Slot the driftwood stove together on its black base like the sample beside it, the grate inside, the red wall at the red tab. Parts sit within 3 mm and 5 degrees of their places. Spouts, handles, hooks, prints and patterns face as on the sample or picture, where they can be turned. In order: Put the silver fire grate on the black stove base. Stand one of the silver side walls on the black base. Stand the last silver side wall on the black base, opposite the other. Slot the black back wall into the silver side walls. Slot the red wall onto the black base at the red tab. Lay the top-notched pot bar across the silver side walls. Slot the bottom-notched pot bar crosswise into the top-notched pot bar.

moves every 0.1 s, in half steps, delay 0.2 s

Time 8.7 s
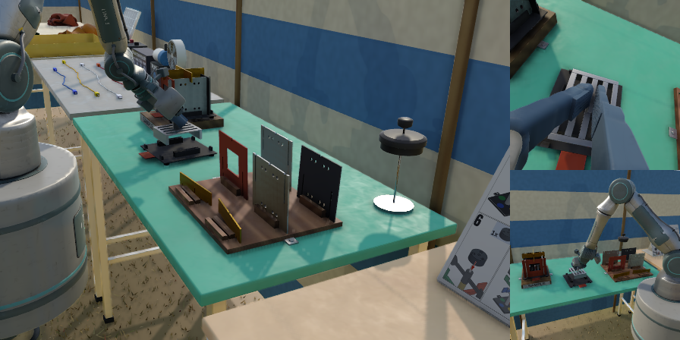C521 R454607611557573538556500417005e405474545

hold
hold
R499504501499500501500
R500514503
R500520500
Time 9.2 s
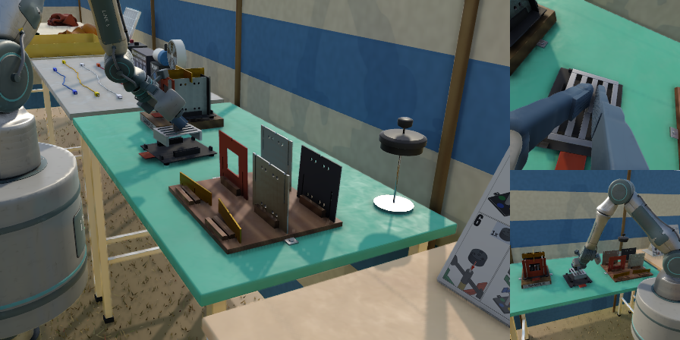C521 R454608611557573538556500417005e406475546

R499520499
R497518497
R497518497
R500512497
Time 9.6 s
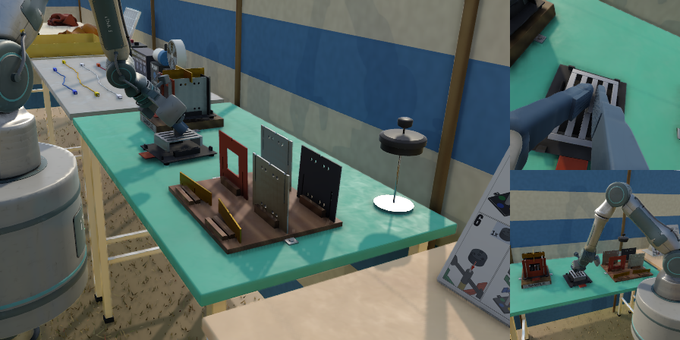C521 R454613612556574538556500417005e406478548

R500506497
hold
R497496497
hold
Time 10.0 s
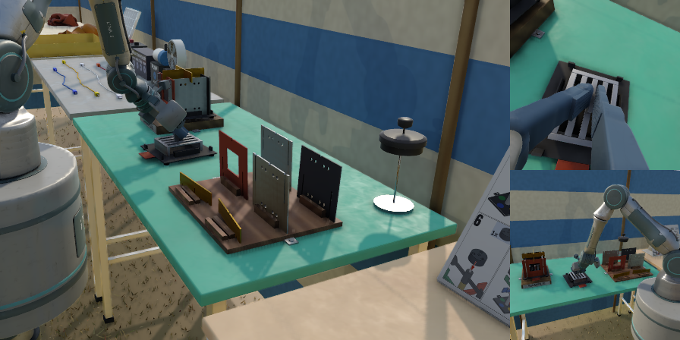C521 R454616612556574538556500417005e407481551

hold
R498496496500500500500
hold
hold
R499498499500500500516
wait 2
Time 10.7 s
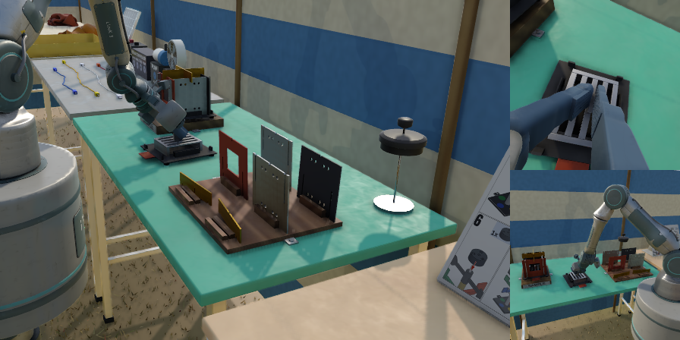C521 R454616612556574537556499417005e407481551

hold
R501482496
R504456490
R519432477500504500500
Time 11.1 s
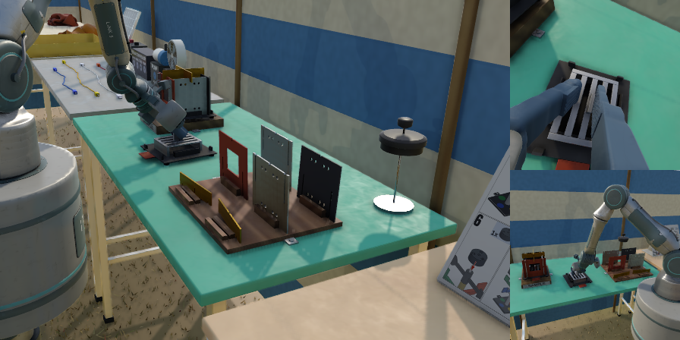C521 R454616612556574537556499417022e407481551

R538422459500514500500
R557428444500526500500
R565442438501540501500
R568456432501552501500
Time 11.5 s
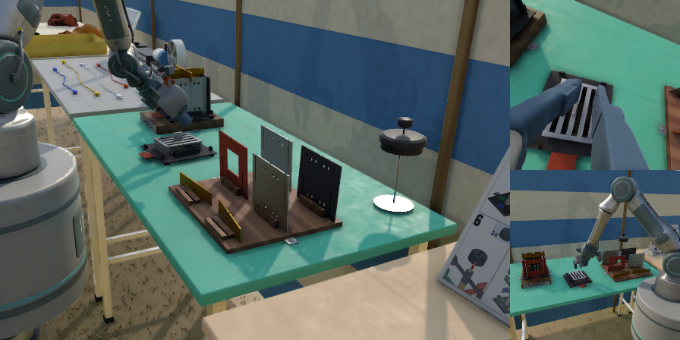C521 R460603606558574534551499414022e407473543

R569462431500558500500
R571466426499562501500
R571468426499562501500
R570470423500562500500
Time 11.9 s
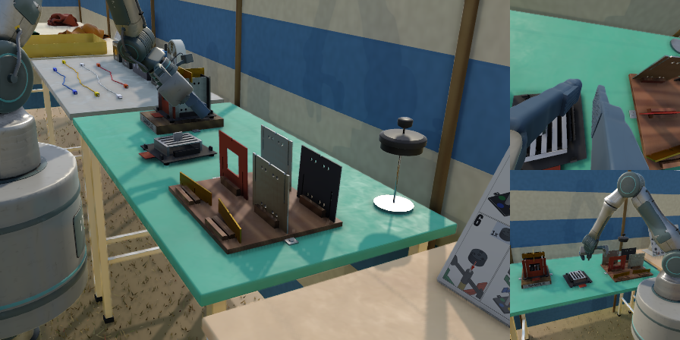C521 R474594594566574513518501402022e410468536

R569472425500562500500
R569472425501562499500
R568474426501560499500
R566474428501560499500
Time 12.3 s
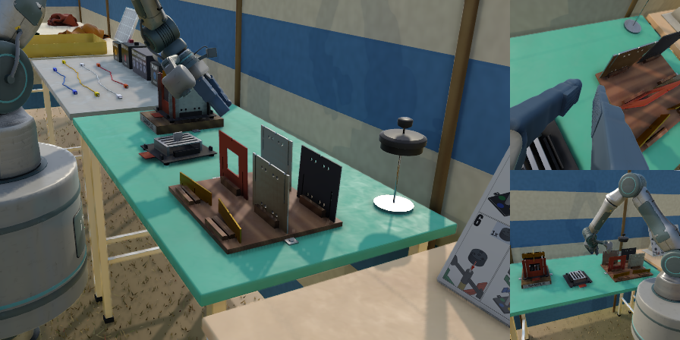C521 R488589579564575484475501403022e416468534

R566476428501560501500
R566478428500560500500
R566482428501560499500
R564488431501556499500
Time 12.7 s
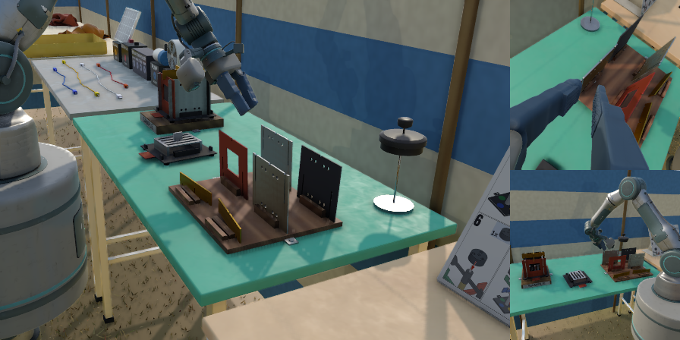C521 R502584565552576460438502422022e425471533

R562496432501546499500
R553510443499532499500
R535524462499516499500
R516526482499506499500
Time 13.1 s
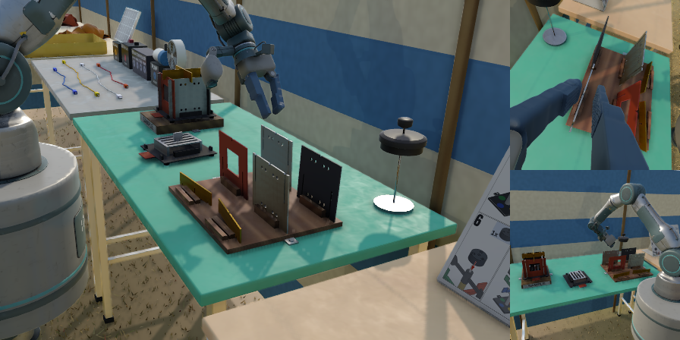C521 R516583552535576445414502449022e437478531

hold
R500502497501500499500
hold
hold
